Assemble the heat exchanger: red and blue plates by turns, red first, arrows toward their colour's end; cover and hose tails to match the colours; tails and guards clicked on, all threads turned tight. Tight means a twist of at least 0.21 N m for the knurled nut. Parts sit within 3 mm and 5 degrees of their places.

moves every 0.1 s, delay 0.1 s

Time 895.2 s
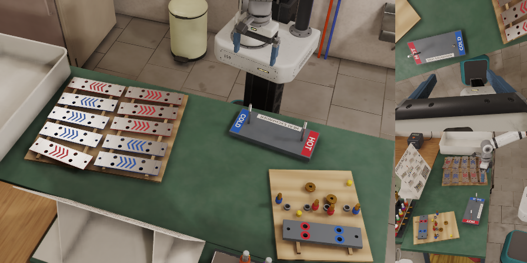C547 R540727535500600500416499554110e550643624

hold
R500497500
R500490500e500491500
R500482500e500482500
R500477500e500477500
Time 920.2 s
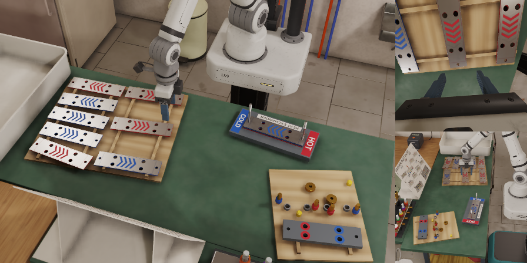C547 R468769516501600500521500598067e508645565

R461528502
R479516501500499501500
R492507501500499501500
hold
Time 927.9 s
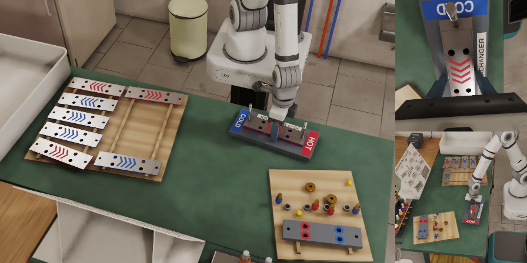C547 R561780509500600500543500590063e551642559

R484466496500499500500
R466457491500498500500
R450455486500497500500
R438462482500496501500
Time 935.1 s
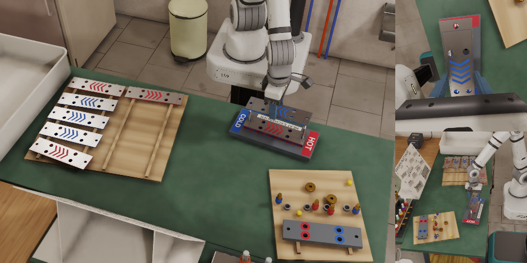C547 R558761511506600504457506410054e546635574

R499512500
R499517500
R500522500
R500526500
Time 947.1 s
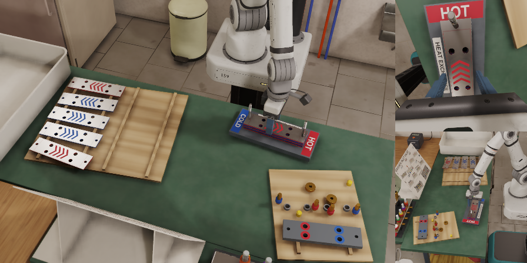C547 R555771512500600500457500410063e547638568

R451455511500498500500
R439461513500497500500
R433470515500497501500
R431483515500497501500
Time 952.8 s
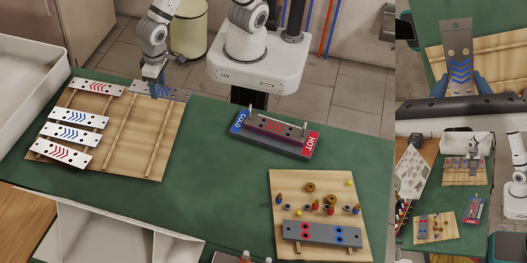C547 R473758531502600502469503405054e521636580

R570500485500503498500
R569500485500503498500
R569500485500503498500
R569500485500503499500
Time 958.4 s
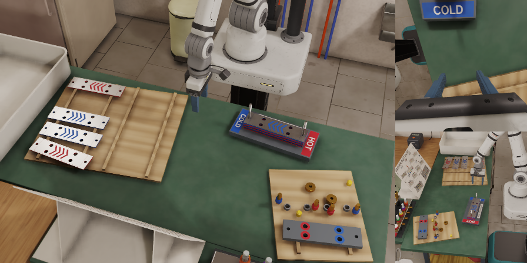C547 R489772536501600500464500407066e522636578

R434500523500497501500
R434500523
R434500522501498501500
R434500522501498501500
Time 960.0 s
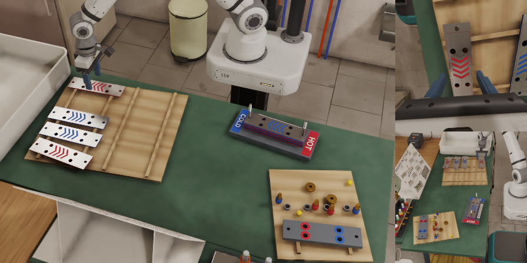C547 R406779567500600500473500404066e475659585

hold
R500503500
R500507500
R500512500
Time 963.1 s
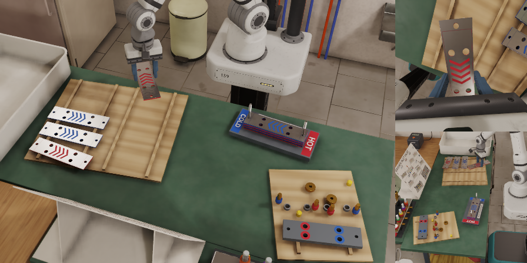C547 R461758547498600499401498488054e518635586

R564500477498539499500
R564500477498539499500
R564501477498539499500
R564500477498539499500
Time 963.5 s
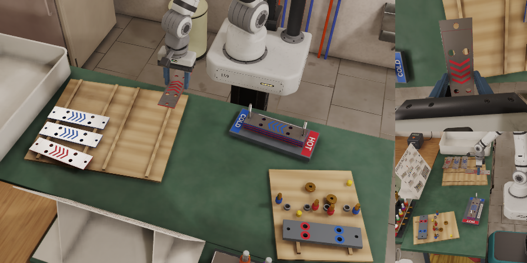C547 R487758537497600498409498542054e530633589

R564500477498539499500
R564500478498539499500
R564500477498538498500
R564500477498538498500
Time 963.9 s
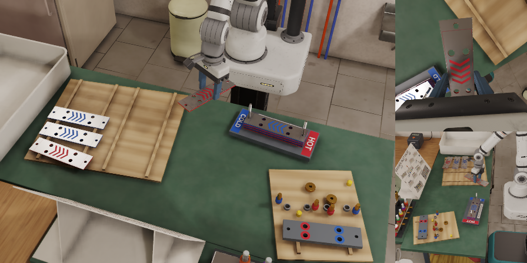C547 R513758528495600498445499583054e537632590

R564501477498539498500
R564501477497539499500
R564500477497539499500
R563499477497538498500
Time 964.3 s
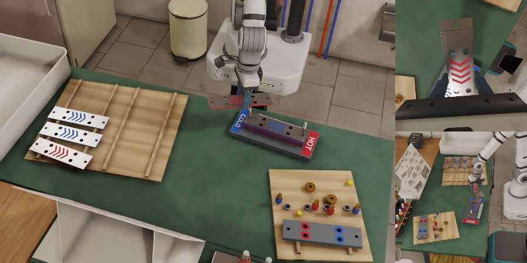C547 R542758517494600497504503600054e542633585

R559500478498536498500
R552501481498531498500
R536502487498522499500
R520503493499512499500
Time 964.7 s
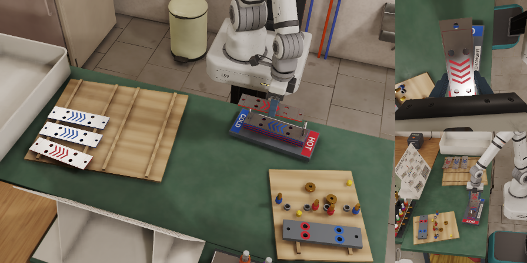C547 R559759511494600497539506592054e548634578

R508502497
hold
hold
hold
R500501499500501500500
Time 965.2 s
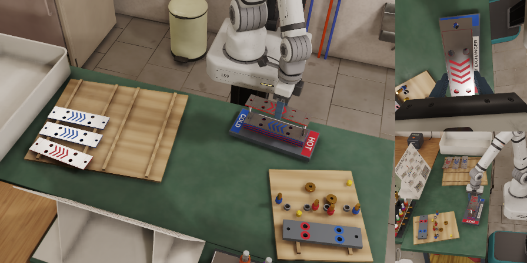C547 R561759510494600497542505590054e548635576

R500503499
R500506499
R500508500
R500511501
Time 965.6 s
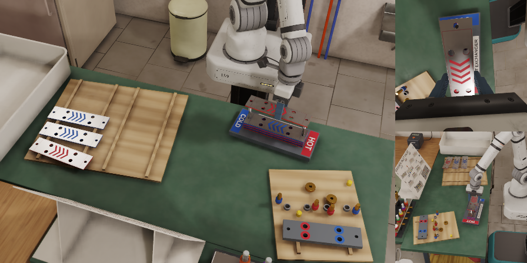C547 R561762509495600497543505590054e549635574

R500514501501500500500
R500520500
R500526499
R500527499500500498500
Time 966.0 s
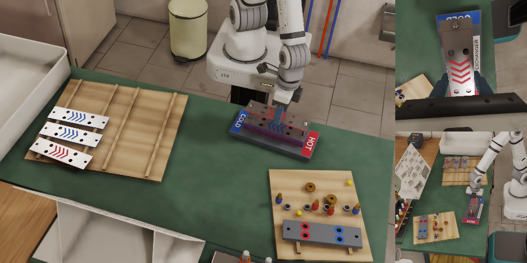C547 R561770510495600498543504590054e551638568

R500523500501500497500
R500514500502500496500
R500508500502500496500
hold
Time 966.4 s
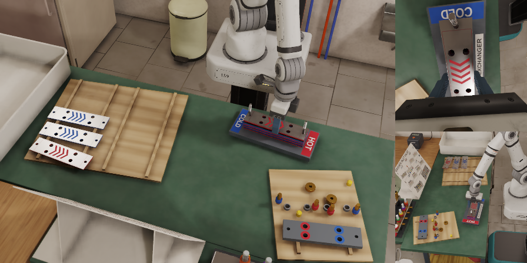C547 R561777510500600500543500590054e551641561

hold
hold
R500501500500500500510
R500501500500500500509
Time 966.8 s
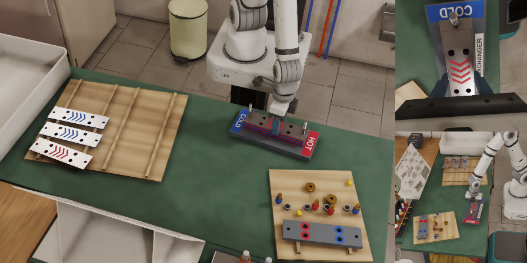C547 R561777510500600500543500590060e550641561

hold
hold
hold
hold
hold
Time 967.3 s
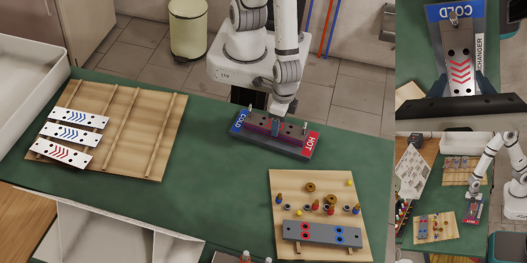C547 R561777510500600500543500590063e551641561

hold
R500496500
R498491500
R491479501
R481468502
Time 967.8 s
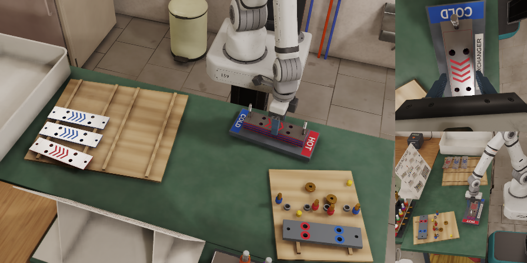C547 R560773510500600500543500590063e549639565

R463461504500499500500
R446462506500498500500
R435473507500498500500
R431486507500498501500
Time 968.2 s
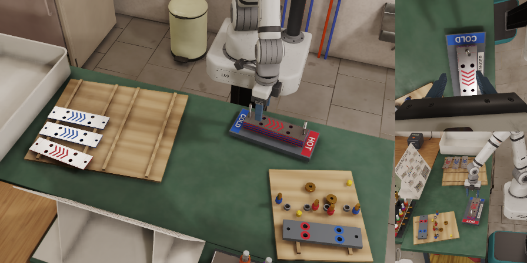C547 R540758512501600500541500591063e541634579

R430495507501498501500
R430499507501498501500
R429501507500498501500
R429501507500497501500
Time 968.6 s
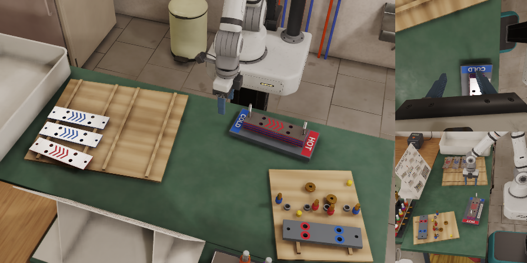C547 R508757516501600500538500592063e534634580

R429500507
R429500506500498501500
R429501506500498501500
R429501507500498501500
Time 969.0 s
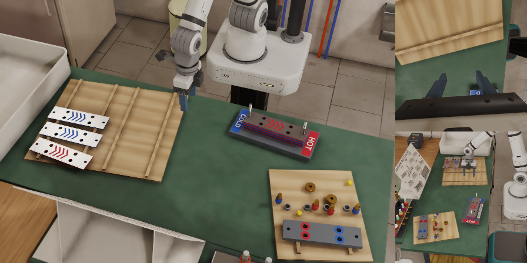C547 R480757519501600500535500594063e523636576

R429501507500498501500
R429501506500498501500
R429501506500497501500
R429502506
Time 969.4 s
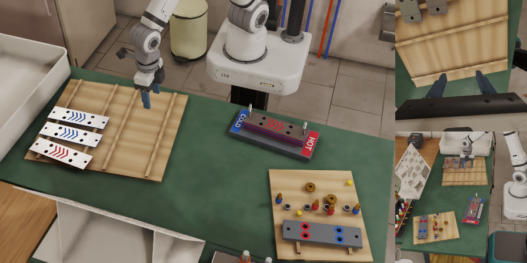C547 R451757522501600499532500595063e509642573

R429506507500498501500
R429513507501498501500
R429526506501497501500
R429537506500498501500
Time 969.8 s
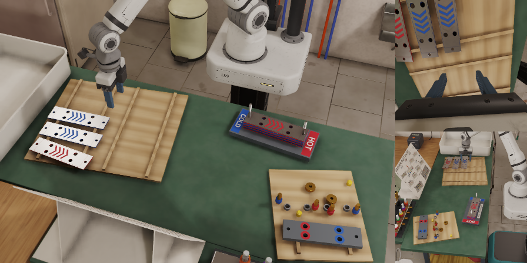C547 R426762525501600500530500595063e490652569

R434542506500498501500
R442540505
R460529503500499501500
R477517501499499501500
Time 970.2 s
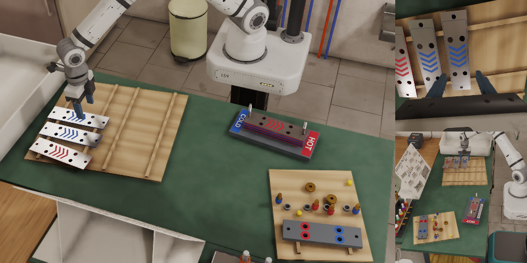C547 R403777527501600500528499596063e473669565

R491507501
hold
hold
R500501499
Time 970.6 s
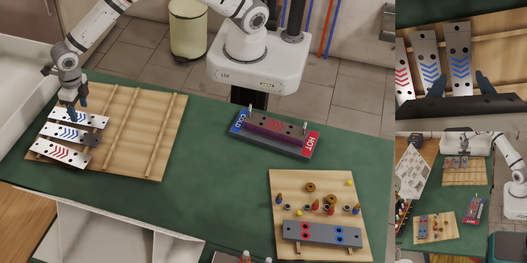C547 R400779528500600499527500596063e471671565

hold
R500503500
R500506500
R500512500
R500515500501501500500
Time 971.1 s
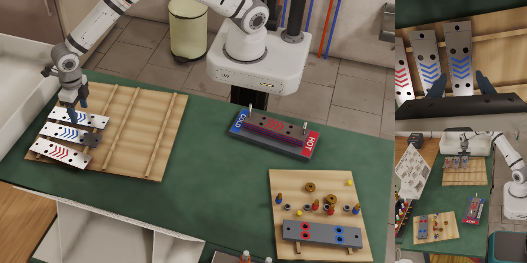C547 R400780528500600499527500596063e470672565

R500513500
R500507499
hold
hold
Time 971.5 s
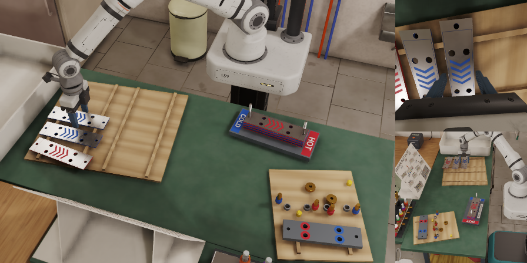C547 R400785527500600500528499596063e469674564

R500500501499500500477
hold
R500500501500500500500
hold
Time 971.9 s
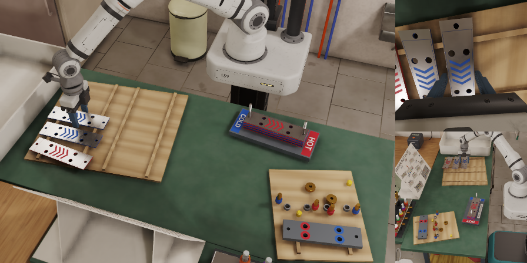C547 R400785528500600500528500596054e469674564

hold
hold
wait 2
R500497500
R501491500500499500500
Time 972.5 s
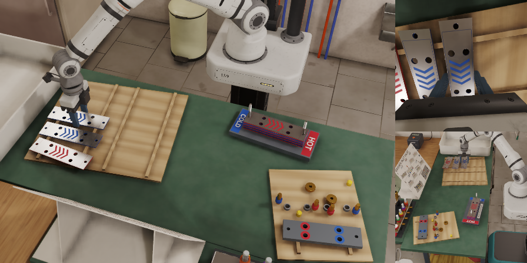C547 R400784528500600500528500596054e469674564

R506479499500497500500
R515467499500493500500
R532457497500483500500
R549454496500473500500
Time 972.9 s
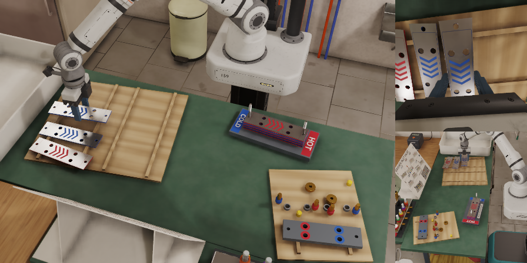C547 R407773527500600500516500599054e476665566

R562458495501467499500
R568467494501464499500
R570480494501463498500
R571491494500462498500
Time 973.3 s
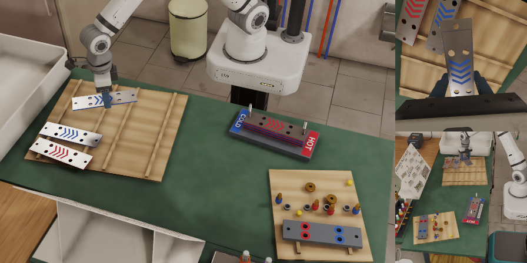C547 R437759524501600501461499592054e496649570

R570498494500462498500
R570500494500462498500
R570500494500462498500
R570500494500462498500
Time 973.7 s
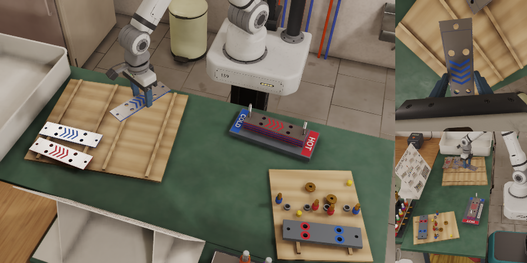C547 R462759521502600502423500564054e511641572

R570500494499462498500
R570500493499462498500
R570500494499462498500
R570500494499462498500
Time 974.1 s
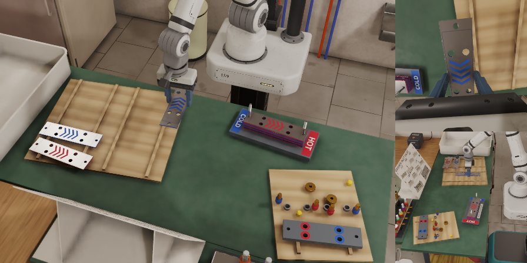C547 R494758518503600502400503509054e525636576

R570500494499462498500
R571500493499462498500
R571501493499462497500
R570500493499463497500
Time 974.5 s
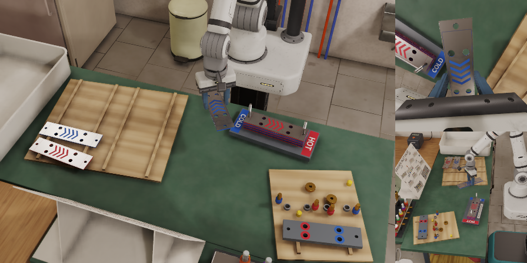C547 R519758515504600503407504463054e535634578

R570500494499463497500
R570500493499463497500
R565500494499465497500
R557500494498469497500
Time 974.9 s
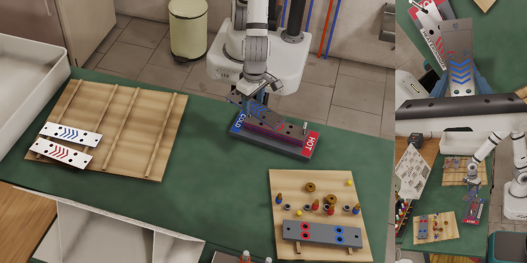C547 R549759512505600504442506418054e542634577

R540501496499478498500
R523503498499488499500
R509503498500495499500
R503501499
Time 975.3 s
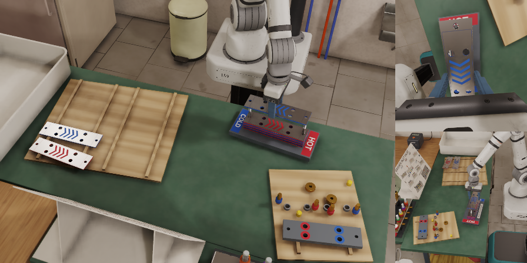C547 R558760511506600504457506410054e546635575

hold
hold
R500501500
R500503500
R500506500
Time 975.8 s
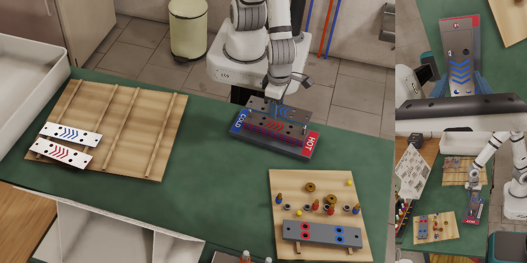C547 R558760511506600504457506410054e546635575

R500508500
R500510500
R500513500
R499518500
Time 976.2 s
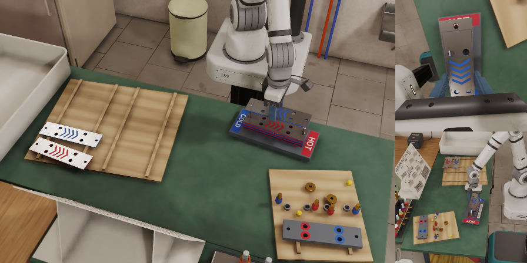C547 R558764511506600504457506410054e546636571

R499524500
R500525499
R500521500
R500514500499500503500
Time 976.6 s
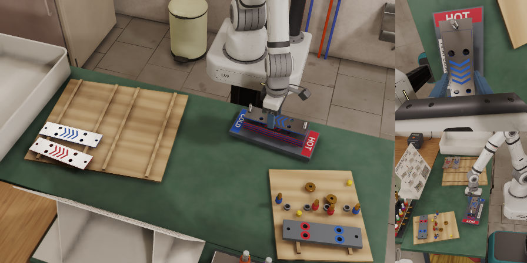C547 R558774511506600504457506410054e547639563

R500507500497500505500
R501503500497500504500
hold
hold
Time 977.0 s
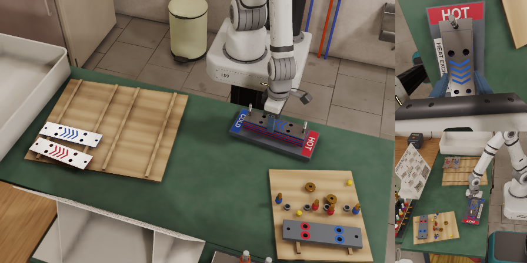C547 R558775511500600501456501410054e549640563

hold
R500502500501500500510
R500502500501500500509
hold
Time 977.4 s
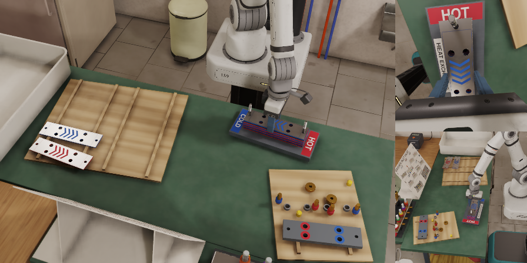C547 R558775512500600501456501410057e549640563

R500501499
hold
hold
hold
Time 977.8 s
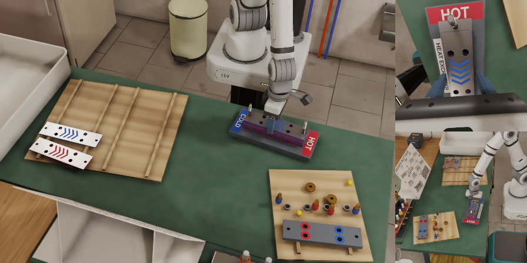C547 R558776511500600502456502410063e549640562

hold
hold
hold
R500497500
R499492500
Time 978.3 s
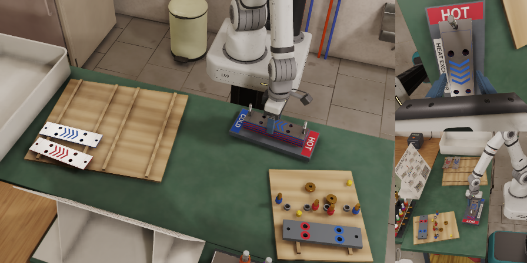C547 R558776511500600502456502410063e549640563

R493480499
R483469498
R466462496
R450463494
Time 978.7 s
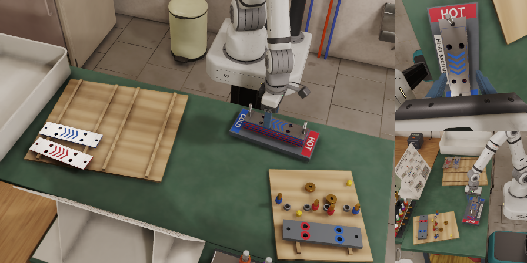C547 R551764510501600502456502410063e545636572

R439472492500499500500
R434483491
R432493490
R432498490500500501500
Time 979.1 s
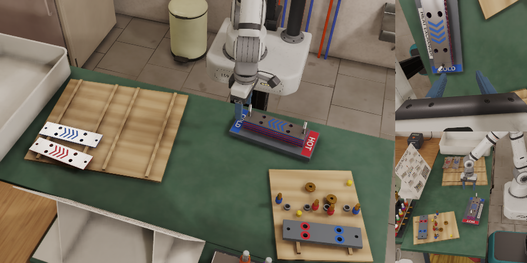C547 R521756507501600502457502410063e537635575

R432500491
R432501491499499501503
R431501490
R431501490
